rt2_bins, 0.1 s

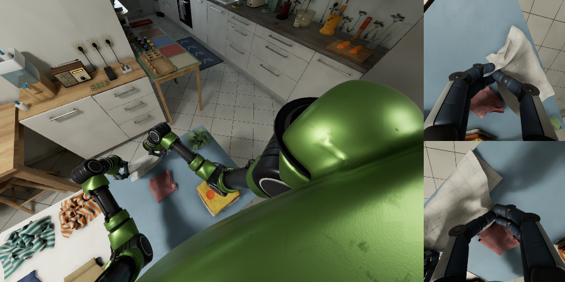R 559 -3 909, 0 0 -100, -53 -85 0, 0, tips 0 -6 142, 12 7 145, -12 8 145. L 565 191 910, 0 -1 -100, 78 -63 1, 0, tips 0 5 143, 12 -7 145, -12 -4 144. Base. Camera 90 -39 1649, 43 -31 -85, -58 -82 0

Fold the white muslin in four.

0 128 128 129 128 128 128 255 128 128 128 128 128 128 128 128 128 128 128 129 128 128 127 255 128 128 128 128 128 128 128 128 128 128 128 128
